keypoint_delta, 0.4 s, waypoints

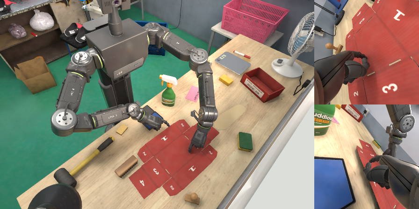R 6 883 531, 17 98 -2, 98 -18 -10, 0, tips 28 65 80, 19 102 96, 5 34 54, -8 32 50, -18 31 46. L 210 900 438, 21 98 6, 55 -17 81, 0, tips 27 -66 79, 25 -92 102, 4 -34 54, -8 -32 50, -18 -32 46. Base. Camera 919, 0 79 61, 100 0 0

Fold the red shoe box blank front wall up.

R496536506491501502500500501t500501500i505490505m500500500r500499501l500500501 L497510500504497506504498507t500500500i505508503m500500500r500500500l501500500 B500500500
